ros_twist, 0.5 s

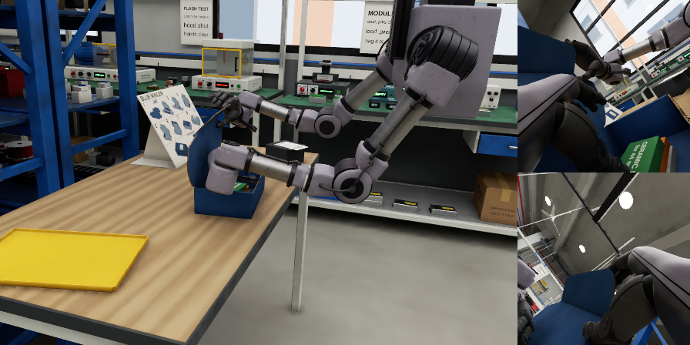R 598 -114 247, 32 91 -26, -22 34 91, 59, tips 18 13 124, 24 87 125, 5 85 125, -14 86 122, -36 86 109. L 549 -22 95, 9 -75 -66, -17 64 -75, 88, tips 16 3 125, 25 -101 126, 5 -101 126, -16 -101 122, -39 -97 106. Base. Camera 316 1220 498, 11 -95 -30, -99 -13 4

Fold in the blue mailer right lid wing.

right_twist: {linear: {x: -0.016, y: 0.000, z: -0.076}, angular: {x: -0.02, y: -0.51, z: 0.01}}
right_gripper: {position: 0.067}
right_thumb: {thumb_x: -0.007, thumb_y: -0.012, thumb_z: -0.002}
right_index: {index_x: 0.000, index_y: -0.002, index_z: 0.000}
right_middle: {middle_x: 0.000, middle_y: 0.000, middle_z: 0.000}
right_ring: {ring_x: 0.000, ring_y: 0.000, ring_z: 0.000}
right_little: {little_x: 0.000, little_y: 0.000, little_z: 0.000}
left_twist: {linear: {x: 0.000, y: 0.000, z: 0.000}, angular: {x: 0.00, y: 0.00, z: 0.00}}
left_gripper: {position: 0.095}
left_thumb: {thumb_x: -0.002, thumb_y: 0.008, thumb_z: -0.007}
left_index: {index_x: 0.000, index_y: 0.000, index_z: 0.000}
left_middle: {middle_x: 0.000, middle_y: 0.000, middle_z: 0.000}
left_ring: {ring_x: 0.000, ring_y: 0.000, ring_z: 0.000}
left_little: {little_x: 0.000, little_y: 0.000, little_z: 0.000}
cmd_vel: {linear: {x: 0.000, y: 0.000}, angular: {z: 0.000}}
